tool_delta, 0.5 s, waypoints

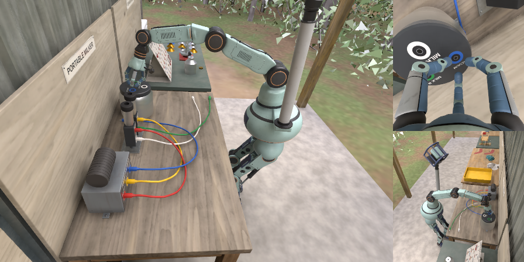R -299 583 1093, -28 94 -19, -78 -34 -53, 30, tips 0 -23 146, 20 11 147, -20 12 146. Base. Camera 1607, 5 63 78, 100 -8 0

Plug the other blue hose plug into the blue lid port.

R507517445500498494506t500497500i503502500m497501500
